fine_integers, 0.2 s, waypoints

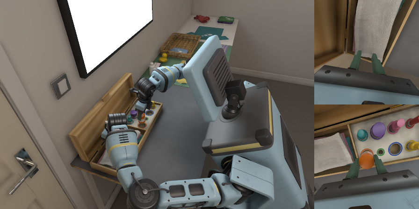R 605 -63 107, 21 0 -98, 1 -100 0, 41. L 625 208 116, 24 0 -97, -97 -1 -24, 31. Base. Camera 205 697 899, 28 -71 -64, -93 -36 -2
60539,-6307,10716,-31205,-105,-3250,4112,62475,20846,11586,-21039,20772,-2617,3081,0,0,0

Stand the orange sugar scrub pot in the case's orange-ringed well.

60483,-6131,9268,-31192,-113,-3260,3753,62475,20836,11594,-21037,20772,-2619,3081,1,3,1
